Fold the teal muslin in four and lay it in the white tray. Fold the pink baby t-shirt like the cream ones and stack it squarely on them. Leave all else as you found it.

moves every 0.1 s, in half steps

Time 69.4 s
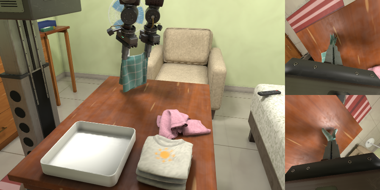C526 R481580513484597521440474576002e480492444 L510584536489598513561517423002e513484579

R499502498 L501500497 B500500441
R499502498501502502500 B500500434
B500500428
L499502498 B500500423
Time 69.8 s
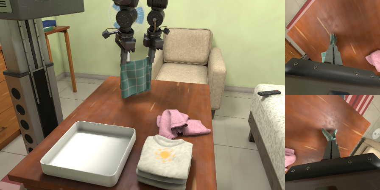C526 R481580496488596523455474585002e467493427 L514584514491598515547517413002e525484554

R498502496 B500500421
B500500419
B500500417
B500500418
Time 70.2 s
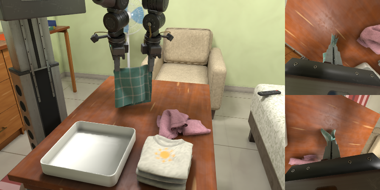C526 R475580471494596526479473594002e446493410 L511584479495598517522517404002e532484519

B500500419
B500500421
B500500425
B500500428
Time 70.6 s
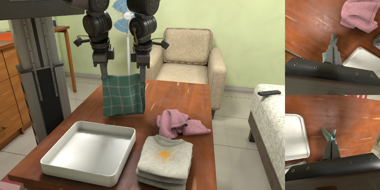C526 R464580451500596527502473596002e422493398 L502584451500598518499518402002e531484484

B500500435
R501502502 B500500442
L501502502 B500500449
B500500456
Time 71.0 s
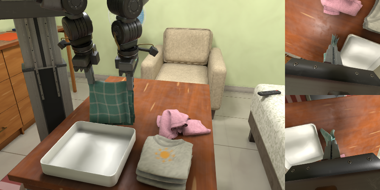C526 R454580439505596526518473595002e402493394 L491584432503598517483518403002e525484459

B500500465
R501502502 L501502502 B500500475
B500500484
L502502504
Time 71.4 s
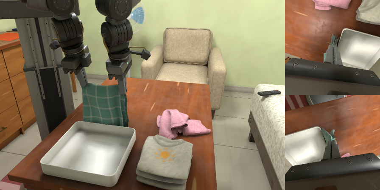C526 R450580434507596526524473593002e393493393 L486584425504598517476518405002e521484448

hold
hold
R501502502
hold
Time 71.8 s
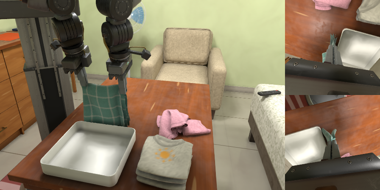C526 R450580435507596526524473593002e393493393 L486584426504598517476517404002e521484448

hold
hold
hold
hold
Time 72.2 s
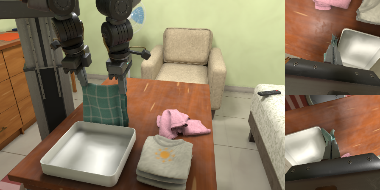C526 R450580435507596526524473593002e393493393 L486584426504598517476517404002e521484448

hold
hold
hold
hold
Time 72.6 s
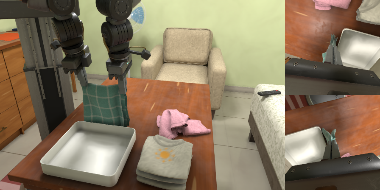C526 R450580435507596526524473593002e393493393 L486584426504598517476517404002e521484448

hold
hold
hold
hold
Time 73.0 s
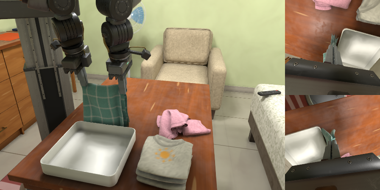C526 R450580435507596526524473593002e393493393 L486584426504598517476517404002e521484448

hold
hold
hold
R499504494 L499504494
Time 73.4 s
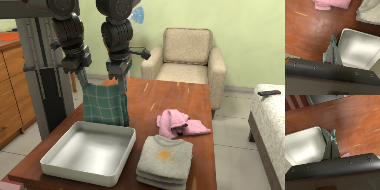C526 R450580435507596526524473593002e393493393 L486584426504598517476517404002e521484448

R498508488 L500506487
R499510480 L499510480502500499500
R499512476500500500500 L499512476
R496514471498498501500 L497514472502500499500
